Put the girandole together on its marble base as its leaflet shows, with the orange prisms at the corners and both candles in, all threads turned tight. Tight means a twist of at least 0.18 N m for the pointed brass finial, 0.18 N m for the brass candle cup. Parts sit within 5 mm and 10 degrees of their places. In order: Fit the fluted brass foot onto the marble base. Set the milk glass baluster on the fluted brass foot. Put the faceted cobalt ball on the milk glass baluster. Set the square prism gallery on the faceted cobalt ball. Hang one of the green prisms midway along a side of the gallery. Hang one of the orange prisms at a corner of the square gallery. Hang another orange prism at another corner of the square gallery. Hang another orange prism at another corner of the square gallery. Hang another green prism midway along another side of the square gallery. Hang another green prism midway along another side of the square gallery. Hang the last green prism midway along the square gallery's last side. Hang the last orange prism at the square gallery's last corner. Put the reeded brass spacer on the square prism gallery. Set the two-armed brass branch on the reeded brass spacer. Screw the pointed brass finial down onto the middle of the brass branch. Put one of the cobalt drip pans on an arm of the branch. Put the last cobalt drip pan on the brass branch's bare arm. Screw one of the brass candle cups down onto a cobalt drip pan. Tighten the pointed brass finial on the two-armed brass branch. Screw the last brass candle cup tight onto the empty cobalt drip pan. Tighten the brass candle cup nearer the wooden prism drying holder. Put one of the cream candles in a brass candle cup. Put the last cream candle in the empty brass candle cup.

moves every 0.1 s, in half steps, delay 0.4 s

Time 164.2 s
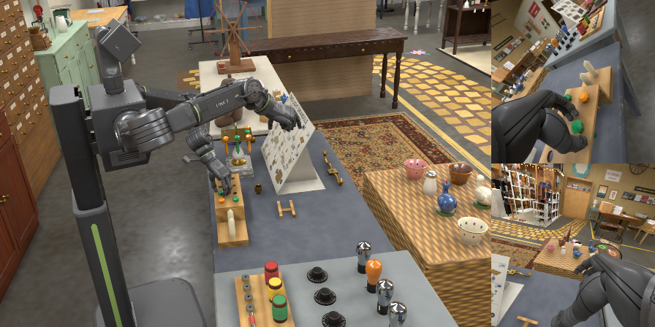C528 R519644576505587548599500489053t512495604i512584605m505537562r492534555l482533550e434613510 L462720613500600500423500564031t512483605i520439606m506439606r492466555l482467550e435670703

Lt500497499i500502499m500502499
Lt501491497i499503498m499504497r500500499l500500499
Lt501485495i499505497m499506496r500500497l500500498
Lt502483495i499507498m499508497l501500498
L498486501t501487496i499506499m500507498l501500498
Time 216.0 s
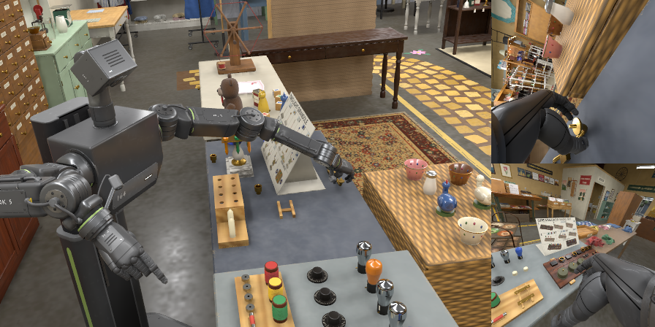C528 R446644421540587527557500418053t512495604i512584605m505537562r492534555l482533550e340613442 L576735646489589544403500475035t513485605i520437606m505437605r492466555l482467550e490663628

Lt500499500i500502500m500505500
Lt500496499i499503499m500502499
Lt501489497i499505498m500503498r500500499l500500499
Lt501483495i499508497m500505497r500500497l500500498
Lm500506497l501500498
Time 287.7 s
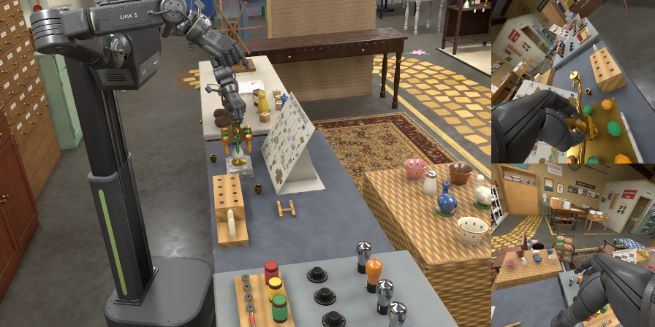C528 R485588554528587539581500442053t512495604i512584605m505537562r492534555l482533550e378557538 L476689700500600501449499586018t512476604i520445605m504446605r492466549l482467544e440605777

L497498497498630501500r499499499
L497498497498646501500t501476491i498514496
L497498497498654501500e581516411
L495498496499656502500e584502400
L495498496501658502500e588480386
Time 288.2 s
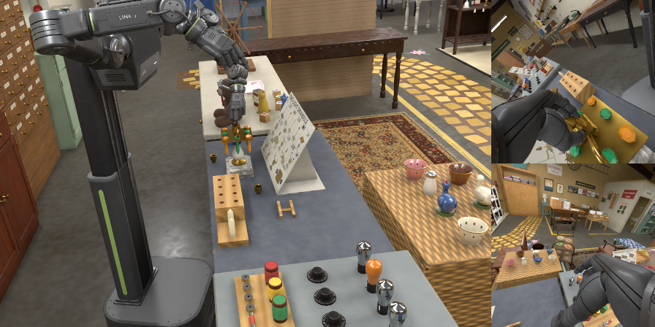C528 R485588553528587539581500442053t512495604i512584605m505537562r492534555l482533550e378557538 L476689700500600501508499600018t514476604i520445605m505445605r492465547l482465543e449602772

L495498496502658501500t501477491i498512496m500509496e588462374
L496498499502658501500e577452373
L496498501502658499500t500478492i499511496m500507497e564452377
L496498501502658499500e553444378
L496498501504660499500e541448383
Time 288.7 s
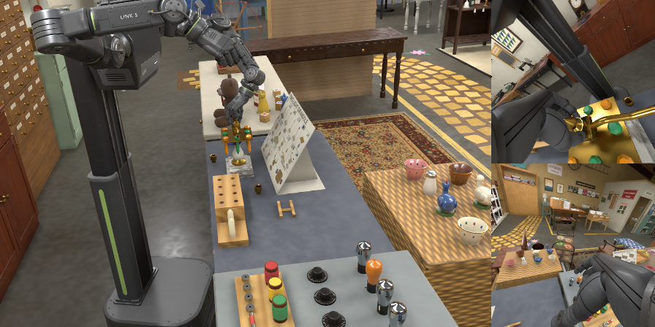C528 R485588554528588539581500442053t512495604i512584605m505537562r492534555l482533550e378557538 L476689699501600499592500538018t513477604i520446605m505446604r491464547l482465542e464604756

L498498501504658499500
L498498501504644499500t499477492m499508497e518466418
Re504494501 L498498501502624499500e512458424
L498498501500586500500e508464438
Lt499478492i497513496m500510496
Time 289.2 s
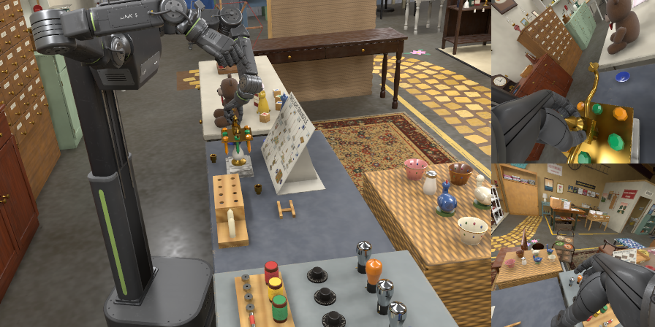C528 R485588554528587539581500442053t512495604i512584605m505537562r492534555l482533550e378557538 L476689699501600499577499436018t515477604i521445605m505446604r491464547l482465542e476594733

hold
hold
Lt499480492m501509496
hold
Lt499484494i499511497m500508497
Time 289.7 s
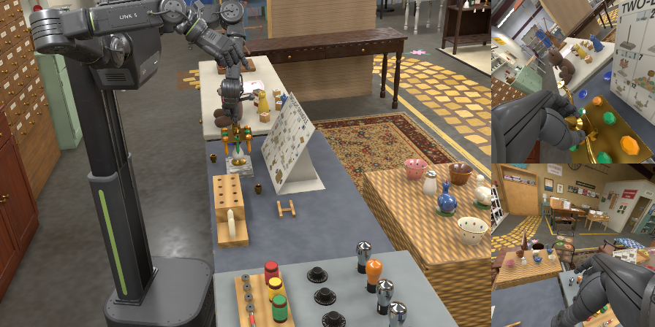C528 R485588553528587539581500442053t512495604i512584605m505537562r492534555l482533550e378557538 L476689699500600500512500401018t514476604i521444605m504446605r491464547l482465542e479587720

L498498501500498500500t500493498i499504499m499503499
L498498501500494500500t501500500i500499500m499500500
L498500501500486500500t500501500i499498500m500499500
L496498501501476498500t500501500i500498500m500498500
L498496501501442498500t500502500i500498500m500498500
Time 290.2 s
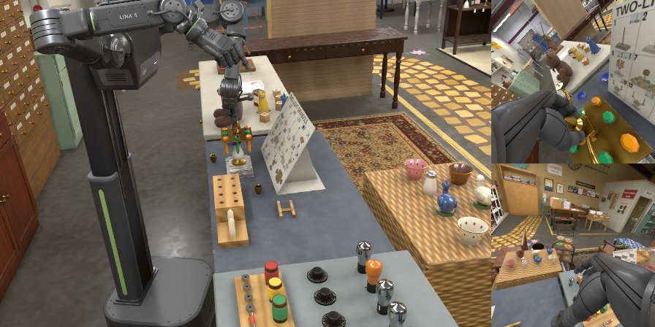C528 R485588554528587539581500442053t512495604i512584605m505537562r492534555l482533550e378557538 L476689699500600500509500400019t513476604i520444605m505445605r491464547l482465542e479586719

L499494502500406500500t500505500i500496500m500495500r500500501l500500501e496518536
L499494502498378499500r500501503l501502502
L499496502498364499500t499504500i500498500m501497500l500501503
L499498502498360499500r500502505l501502503e485524573
L501498502499356502500r500500504l500501504
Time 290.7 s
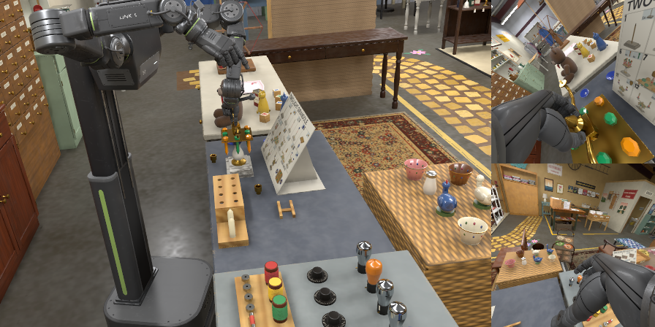C528 R485588553528587539581500442053t512495604i512584605m505537562r492534555l482533550e378557538 L476689699500600500522500403024t513478604i520441606m504443605r491464547l482465542e479587720

L499498502498356501500r500500503
L501498502498356501500r500500503l500500503e451538615
L501500502498356499500r500500502e436548625
L503500505500356500500
L500500506500354500500r500500501
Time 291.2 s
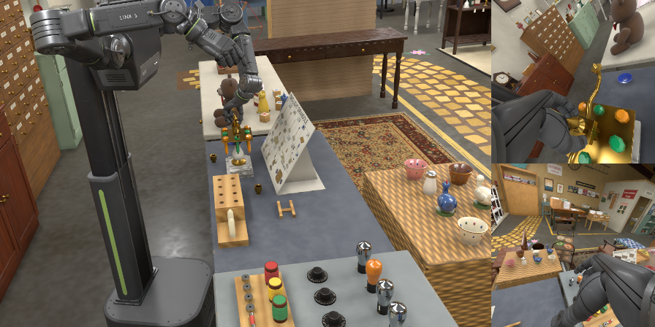C528 R485588554528587539581500442053t512495604i512584605m505537562r492534555l482533550e378558539 L476688699501600500590500456032t513483604i520438606m505439605r491466552l482467547e477591733

L500498506498354499500
L498498506498356499500r500501501
L499498504498358499500
L499496504496374499500e433496566
L499496502496392499500
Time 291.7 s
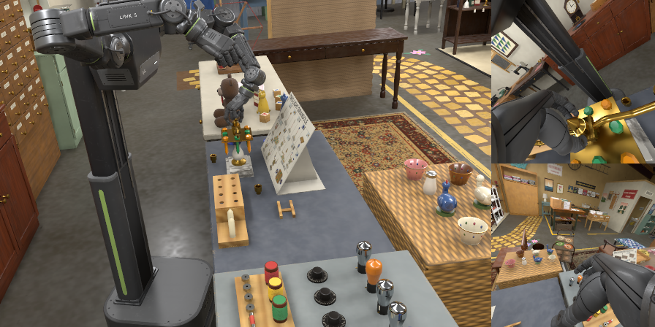C528 R485588554528587539581500442053t512495604i512584605m505537562r492534555l482533550e378557538 L476688699501600501586499551032t513483604i520438606m505439605r491466555l482467549e465598756

L498496501496408499500e463490533
L497496497496416499500e464500529
L493496494496420499500e449530533
L493496494496418501500e435552535
L496496499496416499500
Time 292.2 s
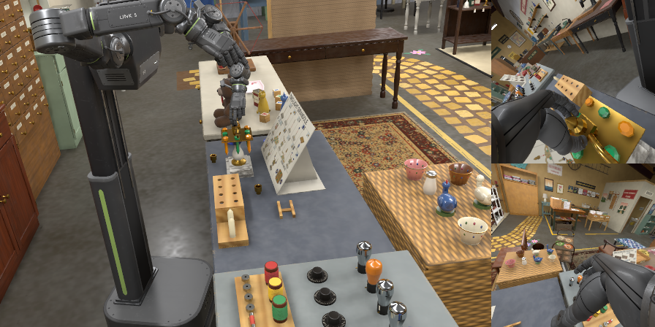C528 R485588554528587539581500442053t512495604i512584605m505537562r492534555l482533550e378557539 L477688700500600502512498599032t513483604i520438606m505439605r491466556l482467549e452597771

L501500504499412498500
L503502505499412496500
L503502503499430496500
L504500501497456495500
hold
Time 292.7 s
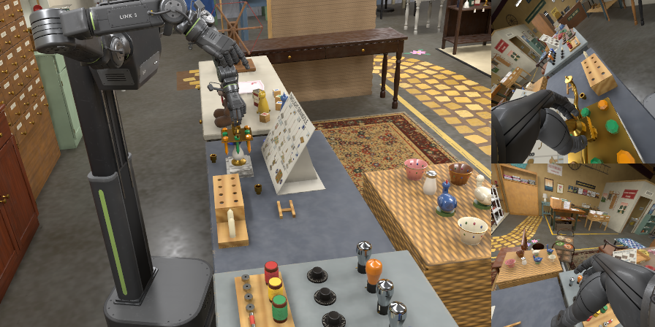C528 R485588554528587539581500442053t512495604i512584605m505537562r492534555l482533550e378557539 L476688699498600501457498590032t513483604i520438606m505439605r491466556l482467549e442603777

hold
hold
hold
Lt500499501i500503500m500502500
Lt500493500i500506500m500505500
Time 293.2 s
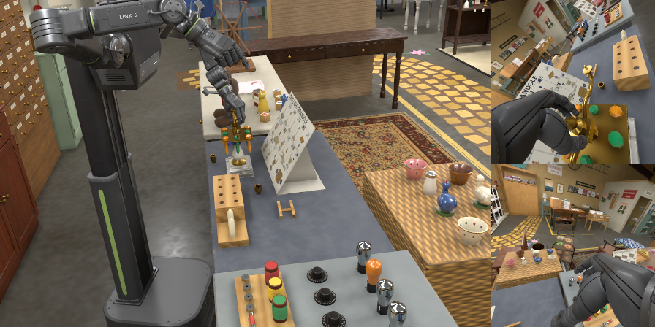C528 R485588554528587539581500442053t512495604i512584605m505537562r492534555l482533550e378557539 L476689700500600500424500565032t513483604i520438606m505439605r491466556l482467549e437609778

Lt500490500i500506500
Lt500495500i500506500m500505500
Lt500501500i500505500m500505500
Lt501491497i499505498m500504498r500500499
L498500501t502479493i498510496m500508496r500500497l501499498
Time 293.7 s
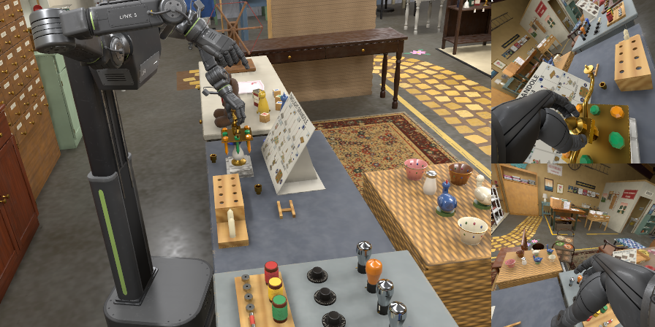C528 R485588554528587539581500442053t512495604i512584605m505537562r492534555l482533550e378557539 L476689700500600500423500564028t513482605i520441606m505441605r491466556l482467549e437609778

Lt503470488i497513495m499511494
Lt504471488i498514495m499512495
Lt504471488i498515495m499513495r500500498l500500498
Lr500500498
L498498499502518501500t504472489m500512495r500500498l500500498
L498500499502540501500t504474489i497514495m501511495r500500498l500499498
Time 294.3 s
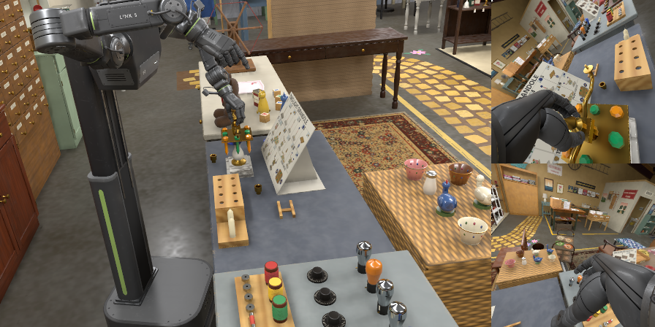C528 R485588554528587539581500442053t512495604i512584605m505537562r492534555l482533550e378557539 L476689700500600500423500564018t512477604i520445605m505446604r491466554l482467548e437610778

L498500499500562500500t503476491i497513496m501510496r500500498
L496500499500576500500t503478492i498512496m501509496r500499498l500499498
L496500499498584499500t503479492r500499498e551450482
L498500499498586499500t503480493i498512496m500509496
L502498501500586500500i498511497r500499498e557462471
L502498501501584498500t506479493e537496475
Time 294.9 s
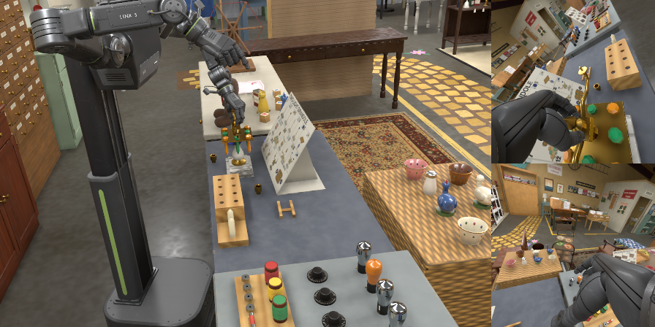C528 R485588554528587539581500442053t512495604i512584605m505537562r492534555l482533550e378557539 L476689700500600501435499576018t512476604i520445605m505446605r492466550l482466545e438607778

L501498498498584499500
L499498498498600501500t503478492i498513496r500499499
L497498497498622501500
L497498497498640501500
L495498496498652501500e577518416
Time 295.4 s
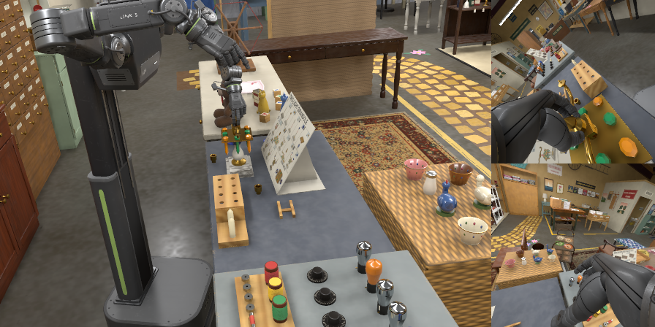C528 R485588554528587539581500442053t512495604i512584605m505537562r492534555l482533550e378557539 L476689700500600502487498599018t513476604i520445605m505445604r492465547l482465543e447600774

L495498496499656502500
L495498496499658502500e587490390
L494500498502658501500e588466378
L494498498502658501500t501478492m500507497e585448367
L494498500504658499500e572444369
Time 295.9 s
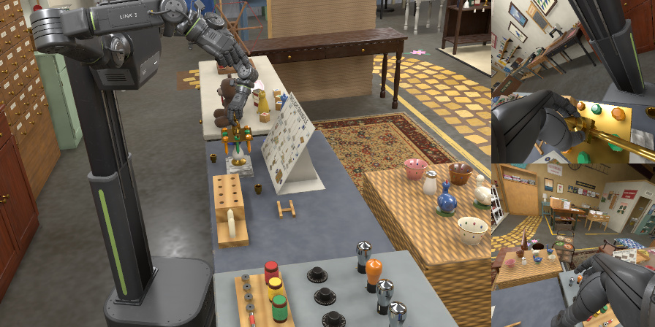C528 R485588554528588539581500442053t512495604i512584605m505537562r492534555l482533550e378557539 L477689700501600500564499577018t513476604i521445605m505446604r492464547l482465543e456605765

L496498501504658499500e556446375
L495498503504658499500t499478492i497512496m500506498e542446385
L497498503504658499500
L497498503502648499500e520462418
L498498501502632501500e515458421
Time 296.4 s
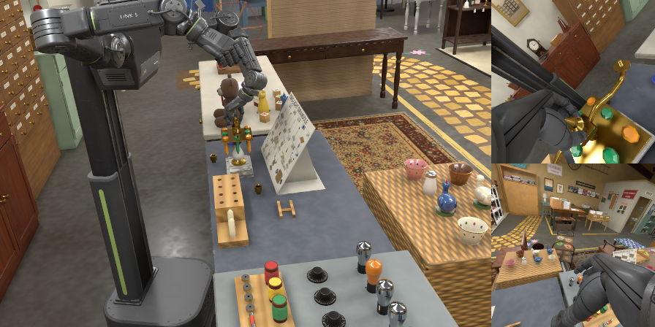C528 R485588554528588539581500442053t512495604i512584605m505537562r492534555l482533550e378557539 L476689699501600498598499481018t515477604i521446605m505447604r492464547l482465543e472599743

L498498501502598501500e509462434
L498498501502558501500t498479493
hold
hold
hold
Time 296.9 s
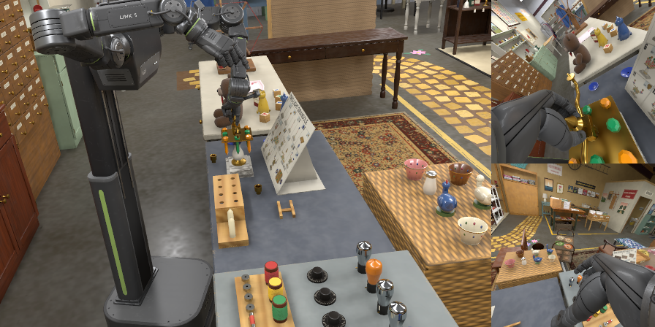C528 R485588553528587539581500442053t512495604i512584605m505537562r492534555l482533550e378557539 L476689699500600499542499409018t514476604i520445605m505446605r492464547l482465543e479590725

L496500501
Lt500482494i498512496
Lt500491498i499506499m500503499
L496500501498496499500t500501500i500499500m500499500
L496500501498490499500
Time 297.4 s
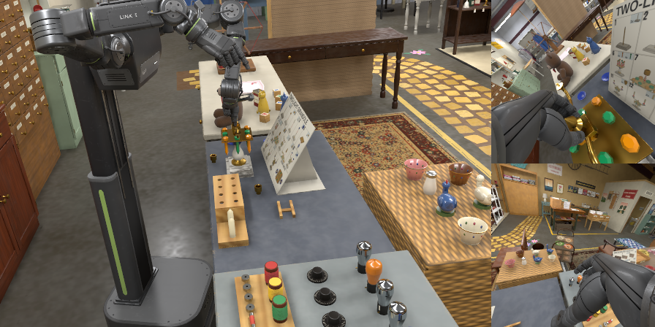C528 R485588553528587539581500442053t512495604i512584605m505537562r492534555l482533550e378557538 L476689699500600500509500400018t512476604i520445606m505446605r492464547l482465543e479587719

L498500501499480498500t499501500i500499500m500498500
L498498501501454498500t500502500i500499500m500498500
L499494502500416500500t500503500i499497500m500497500e496512534
L499492502500386500500t500505500i499495499m500496500r500502502l500501503
L499494502500368500500i500497499m500496500r500502505e489520559
Re504500499 L499498502500360500500r500501504
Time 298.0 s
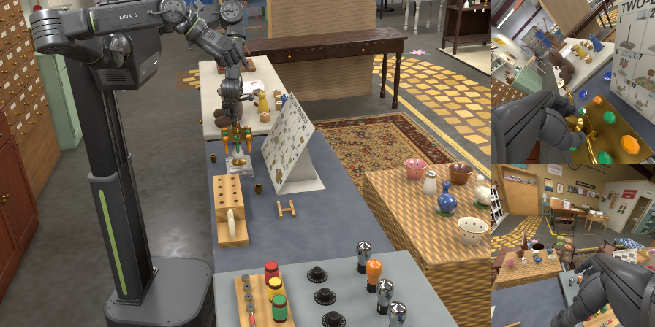C528 R485588553528587539581500442053t512495604i512584605m505537562r492534555l482533550e378557538 L476689699500600500516500401023t512478604i521442606m505444605r492464547l482465543e479587720

L501498502498356499500r500499504l501502503e479520579
L499500502498356499500r500500504l501501503
L501498502498356499500e461530603
L499500502498356501500e443542621
L501500502498356501500r500500501l500500501e429548627
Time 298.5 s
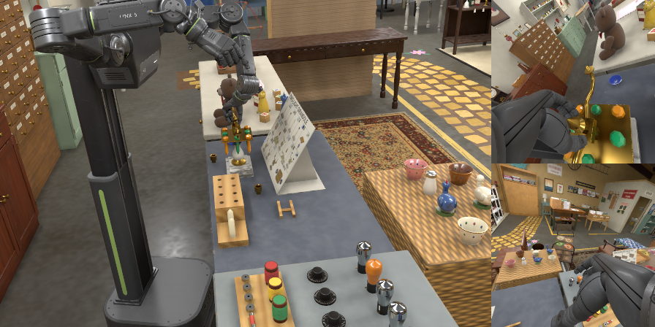C528 R485588553528587539581500442053t512495604i512584605m505537562r492534555l482533550e378556538 L476688699500600501582500443032t512483604i520438605m505439605r492466551l481466546e478590729

L501498504498356501500r500500501l500500501
L502498507500356500500
L500498506500354500500
L501498504498354499500
L499498504498368499500
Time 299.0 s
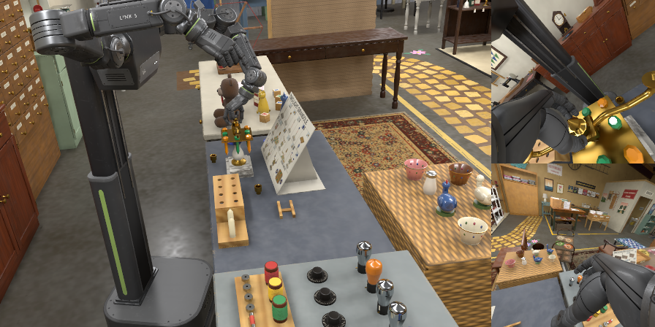C528 R485588554528587539581500442053t512495604i512584605m505537562r492534555l482533550e378557538 L476688698500600500593500537032t512483604i520438605m505438605r492466555l482467549e469597750

L497498503496386499500e445490552
L498496501496404499500e460490536
L496496499496414499500e462502530
L495496496496420499500
L493496496496420499500e438548534
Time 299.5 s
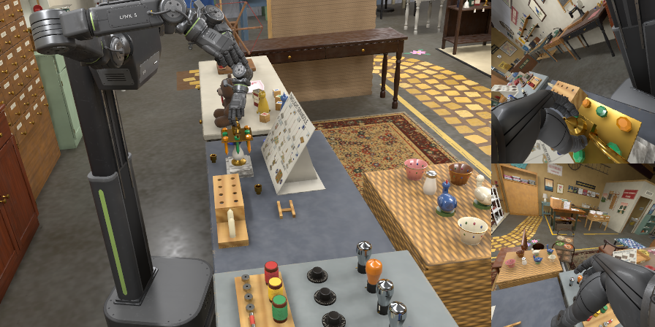C528 R485588554528587539581500442053t512495604i512584605m505537562r492534555l482533550e378557538 L477689700500600502530498595032t512483604i520438605m505438605r492466555l482467550e455598768

L495496496496418499500
L499498502499414498500
L503502505499410496500
L505502504499422496500
L504500501497448495500
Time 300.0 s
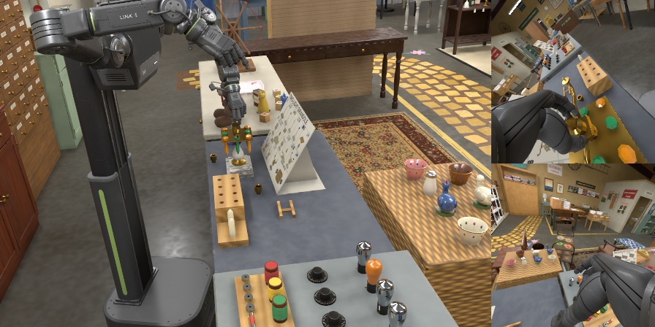C528 R485588554528587539581500442053t512495604i512584605m505537562r492534555l482533550e378557538 L476689699499600501465498594032t512483604i520438605m505438605r492466555l482467550e446600775

hold
hold
hold
L498500501500498500500
hold
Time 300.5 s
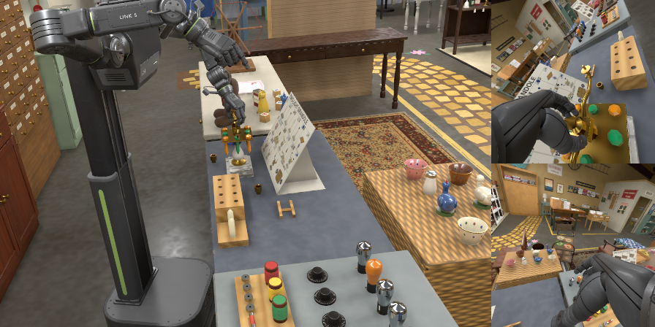C528 R485588554528587539581500442053t512495604i512584605m505537562r492534555l482533550e378557538 L476689700499600500426499567032t512483604i520438605m505438605r492466555l482467550e437609778

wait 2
Lt500495500i500505500m501505500
Li500510500
Lt500495500i500505500m500505500
Lt500496500i500504500m500505500
Lt501500500i499501500m500503500
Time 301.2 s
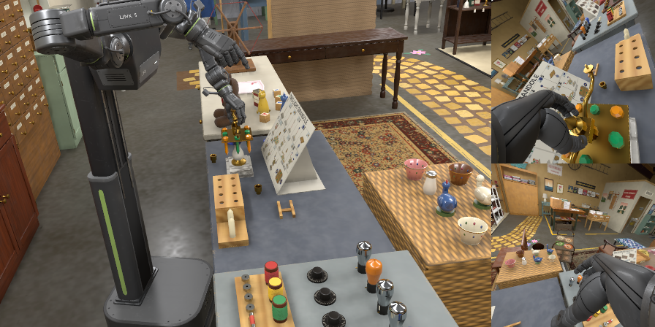C528 R485588554528587539581500442053t512495604i512584605m505537562r492534555l482533550e378557538 L476689700500600500423500563032t512483604i520438605m505438605r492466555l482467550e437610778

Lt501491498i499506499m500504499r500500499l500500499
Lt502481494i498510497m499508496r500500497l501500498
Lt503473489i498514495m499512494
Ll501500498
Lt503473489i498515495m500512495r500500498l501500498
L498498499500512500500i497516495r500500498
L498500499500534500500r500500498l500500498
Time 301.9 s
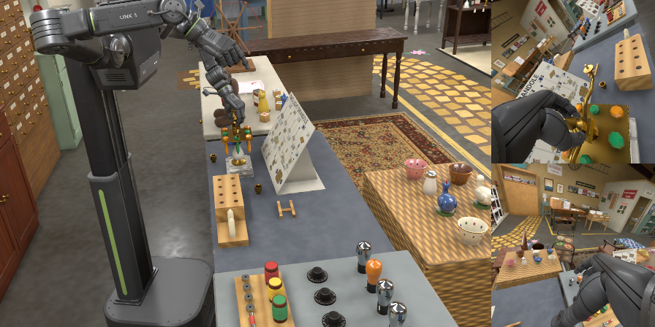C528 R485588554528587539581500442053t512495604i512584605m505537562r492534555l482533550e378557538 L476689700500600500423500564019t513477604i520445605m505445605r492466553l482467549e437610778

L498500499500558500500
L498500499500576500500t503476491i498515495m500511496r500500498l500500498
L496500499500584500500t502478492i499514495m500510496r500500498
L498500499500588500500t502480493i499513496l500499499
L501500502501588498500i499511496m500509496r500499498l500499499
L502498501499586498500t504481494e543484473
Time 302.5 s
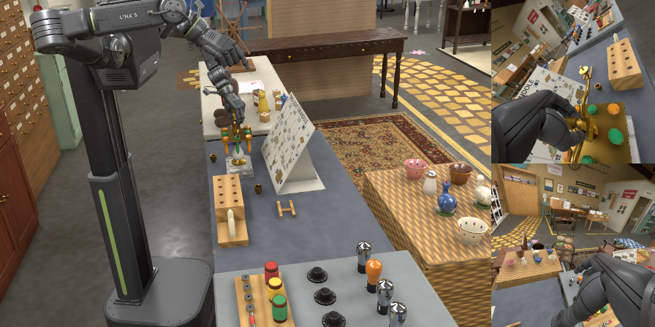C528 R485588554528587539581500442053t512495604i512584605m505537562r492534555l482533550e378557538 L476689700500600500433500574018t512476604i519445606m505446605r492466550l483467546e438608778

L500498500498590499500i498510497m500509497l500499499
L499498498498606501500i497512497r499499499
L499498498498622501500t502479492i497513496m500510496
L497498497497620503500
L497498497497606503500
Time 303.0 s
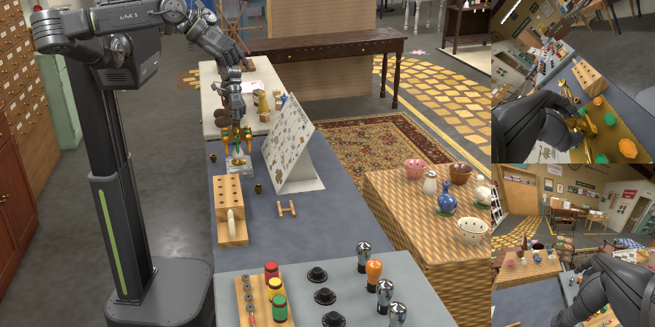C528 R485588554528587539581500442053t512495604i512584605m505537562r492534555l482533550e378557538 L476689700500600501485499599018t512476604i521445605m505445604r492466548l482466544e447600774

L497498497499570502500
L496498499499538502500
L498498499500516500500t501477492r500499500l500499500
hold
hold
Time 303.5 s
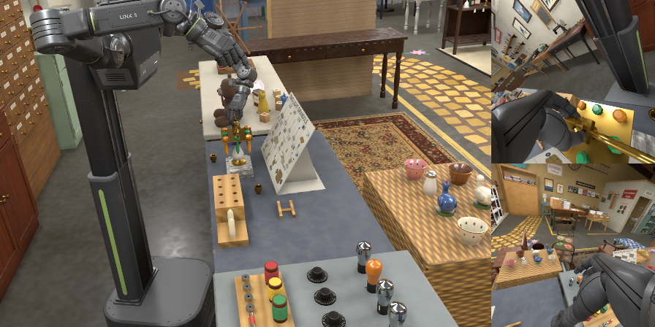C528 R485588554528587539581500442053t512495604i512584605m505537562r492534555l482533550e378557538 L476689700501600500556500583018t513476604i520445606m505446605r491465547l482466543e455605766

Lm499509497
L498498499500508500500
L496498499500538500500t500478493
L496498499500572500500e539502453
L496498499500598500500t499479493i499512496m500508497
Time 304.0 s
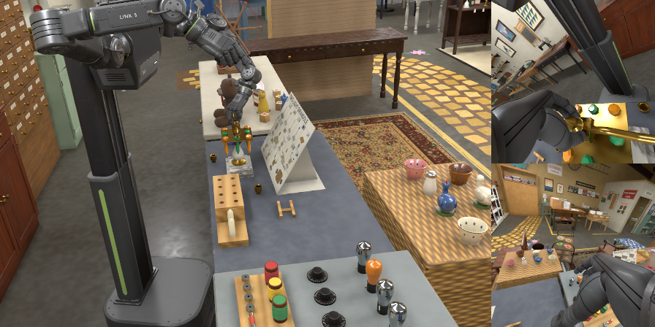C528 R485588554528587539581500442053t512495604i512584605m505537562r492534555l482533550e378557538 L476689699500600500569500572018t514477604i520445605m505446604r491464547l482465543e457606764

L497498497502608501500t499480493m500507497e558486423
L497498497502600501500i499511496e559472420
L496498499502586501500t499481494i498510497m501506498e554464422
L496498499500558500500t499482494
Lt498481494
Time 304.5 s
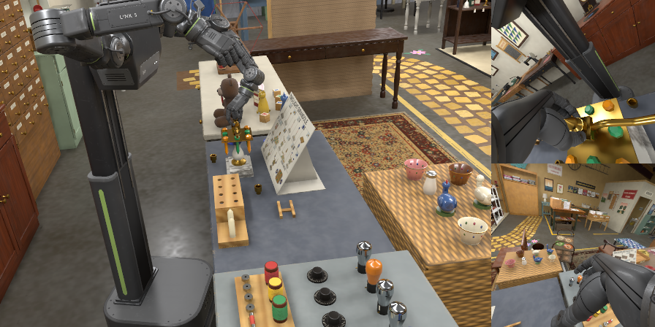C528 R485588554528587539581500442053t512495604i512584605m505537562r492534555l482533550e378557538 L476689699500600499588500548018t513477604i520446605m504447605r491464547l482465543e462606759

hold
hold
hold
Lt497482494
L498498501502506501500
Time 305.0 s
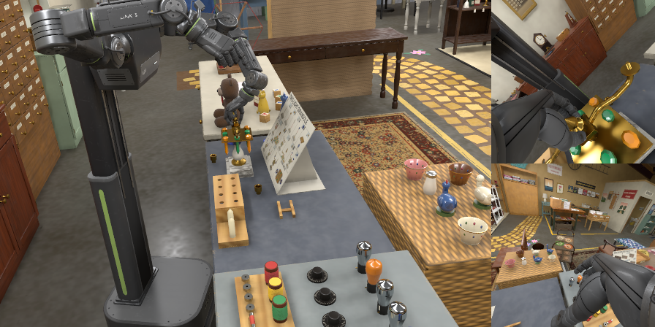C528 R485588554528587539581500442053t512495604i512584605m505537562r492534555l482533550e378557538 L476689699500600500600500500019t514477604i521445605m505446605r491464547l482465543e470601747

L496498501500528500500e517486470
L496498501501552498500
L496498499501562498500e526478447
L496498499500558500500
L498498499500540500500t496481494
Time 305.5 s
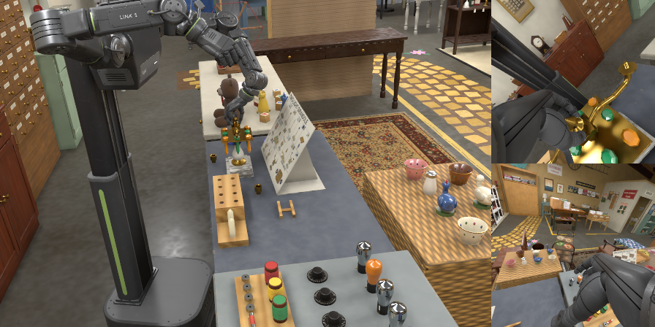C528 R485588554528587539581500442053t512495604i512584605m505537562r492534555l482533550e378557538 L476689699500600500600500496019t514477604i521445606m506446605r491464547l482465543e470601746

hold
hold
hold
hold
L496498501500530500500t495483494e510486472
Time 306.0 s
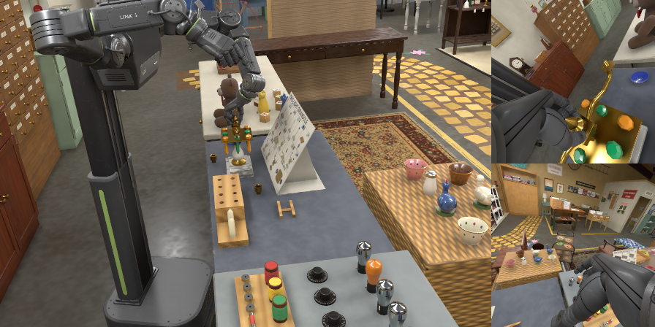C528 R485588554528587539581500442053t512495604i512584605m505537562r492534555l482533550e378557538 L476689699500600500593500464019t514477604i520445606m506446605r491464547l482465543e474598739

L496498501500552500500e517476457
L496498501500550500500
hold
hold
hold
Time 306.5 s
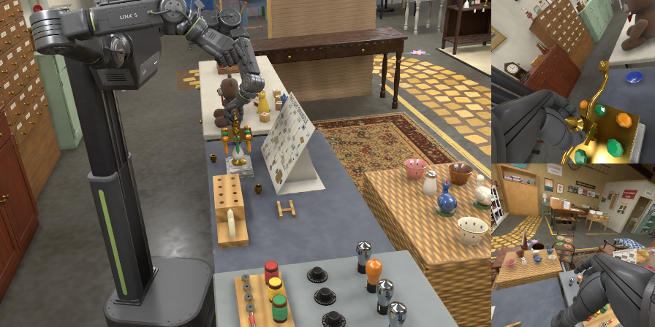C528 R485588554528587539581500442053t512495604i512584605m505537562r492534555l482533550e378557538 L476689699500600500590500457019t514477604i520445606m506446605r491464547l482465543e475597738

hold
Lt495482494
L498498499500506500500
L496498501500526500500
L496498501501544498500
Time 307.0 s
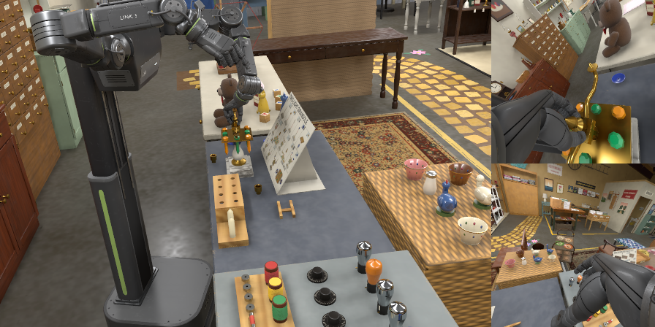C528 R485588554528587539581500442053t512495604i512584605m505537562r492534555l482533550e378558539 L476689699500600499579500439019t514477604i520445606m506446605r491464547l482465543e477595733

L496498501501542498500
hold
hold
hold
hold
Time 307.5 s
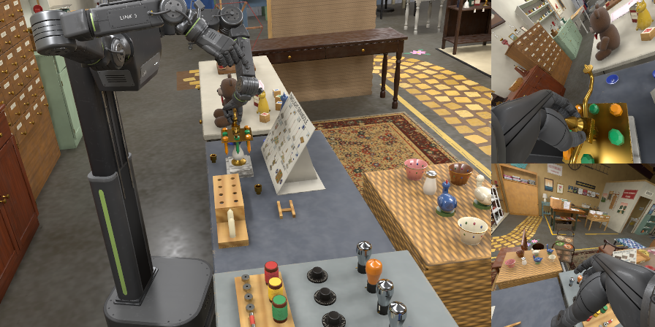C528 R485588554528587539581500442053t512495604i512584605m505537562r492534555l482533550e378558539 L476689699500600500570500429019t514477604i520445606m506446605r491464547l482465543e477594732

L498498499500518500500t494482494e504492487
L498498501500530500500e507488471
L498498501500528500500
L498498501500518500500
Lt503486496i498512496
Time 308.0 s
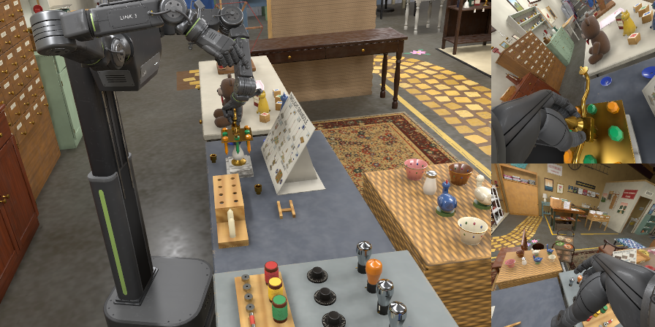C528 R485588554528587539581500442053t512495604i512584605m505537562r492534555l482533550e378558539 L476689699500600500564500424019t514477604i520445606m506446605r491464547l482465543e477594731

Lt506490497i498511496
Lt508494499i499509497m499503498
Lt509494499m499502498
Lt507495500i499507498m500501499
Lt502498500i499503500m501500501
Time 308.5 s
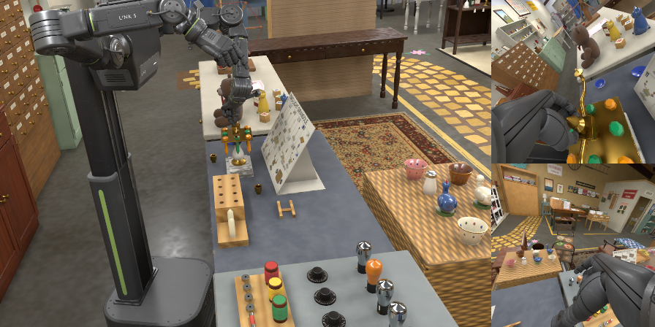C528 R485588553528587539581500442053t512495604i512584605m505537562r492534555l482533550e378558538 L475689699500600500554500416012t504471602i520445606m506448605r491464547l482465543e478592727

Lt499500500i499500500m501499501
Lt499501500i499499500m500499501
Lt500502500i500499500m500498500
L501500502t500503500i500498500m500497500
Lt502507500i500495499m500493499r500501501l500501501
Lt505508501i499495499m500491500r500501504l500500502
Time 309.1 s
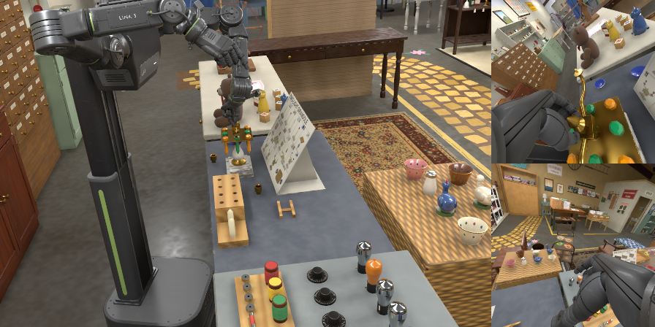C528 R485588553528587539581500442053t512495604i512584605m505537562r492534555l482533550e378557538 L475689699500600500553500415014t505473603i521444606m506448605r491464547l482465543e478592727

Lt507506501i500497499m500493500r500501503l500501503
Lt506504501m500498500r500501505l501502503
Lt504502501r500501504l501502504
Lm500501500r500501504
Lr500500502l500500503
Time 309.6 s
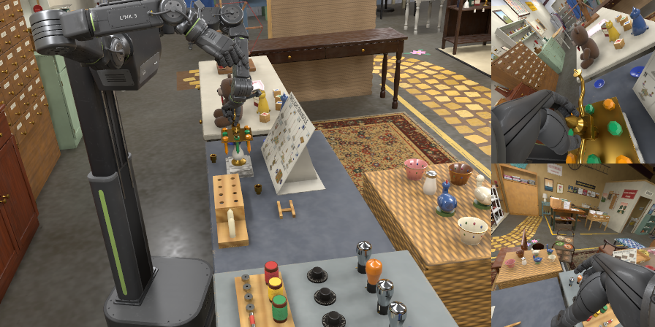C528 R485588553528587539581500442053t512495604i512584605m505537562r492534555l482533550e378558538 L476689699500600500553500415027t505479603i520439605m506440605r492465549l481465544e478592727

Lt501500500r500500502
Lr500500501
hold
hold
hold
hold
